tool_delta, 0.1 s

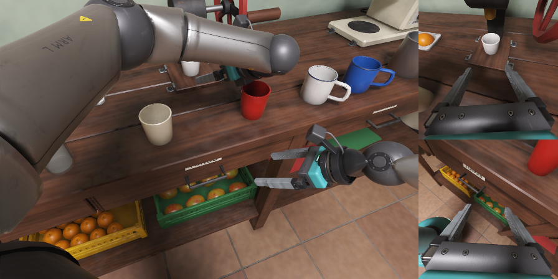R 141 441 298, -60 68 42, 57 -1 82, 78. L 10 332 527, -51 57 64, 78 -1 63, 78. Camera 545, 0 75 66, 100 0 0

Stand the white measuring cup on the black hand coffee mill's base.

done
